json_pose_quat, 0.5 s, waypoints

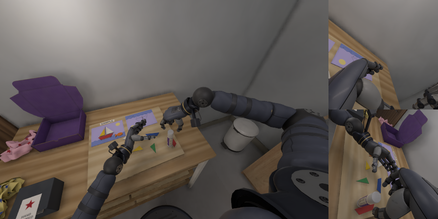R 440 -164 167, 0 -1 -100, 50 87 0, 35, tips 15 13 125, 15 81 125, 7 44 74, -10 41 66, -22 39 60. L 501 -64 130, 17 -98 -6, -98 -18 5, 96, tips 15 11 123, 21 -105 124, 4 -106 126, -13 -106 122, -28 -102 103. Base. Camera 127 -26 633, 67 -22 -71, -32 -95 0
{"right": {"position": [0.440, -0.164, 0.167], "rotation": [0.002, 0.260, 0.966, -0.002], "gripper": 0.035, "thumb": [0.015, 0.013, 0.125], "index": [0.015, 0.081, 0.125], "middle": [0.007, 0.044, 0.074], "ring": [-0.010, 0.041, 0.066], "little": [-0.022, 0.039, 0.060]}, "left": {"position": [0.501, -0.064, 0.130], "rotation": [0.452, 0.569, -0.456, 0.514], "gripper": 0.096, "thumb": [0.015, 0.011, 0.123], "index": [0.021, -0.105, 0.124], "middle": [0.004, -0.106, 0.126], "ring": [-0.013, -0.106, 0.122], "little": [-0.028, -0.102, 0.103]}, "base": [0.000, 0.000, 0.000]}

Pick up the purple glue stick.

{"right": {"position": [0.440, -0.162, 0.136], "rotation": [-0.002, 0.255, 0.967, 0.002], "gripper": 0.000, "thumb": [0.015, 0.030, 0.123], "index": [0.016, 0.063, 0.124], "little": [-0.021, 0.039, 0.060]}, "left": {"gripper": 0.059, "thumb": [0.015, -0.011, 0.124], "index": [0.021, -0.086, 0.125], "middle": [0.004, -0.087, 0.125], "ring": [-0.012, -0.086, 0.122], "little": [-0.027, -0.087, 0.109]}}
